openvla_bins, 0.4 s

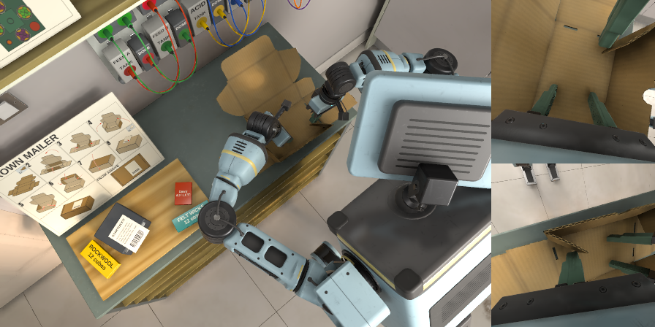R 230 -149 1215, -21 46 86, -78 46 -43, 0. L 128 -107 1229, 39 1 92, 60 76 -26, 59. Base. Camera 1165, -4 -29 -95

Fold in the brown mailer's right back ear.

151 61 136 108 103 136 0 128 128 128 128 128 128 138 128 128 128
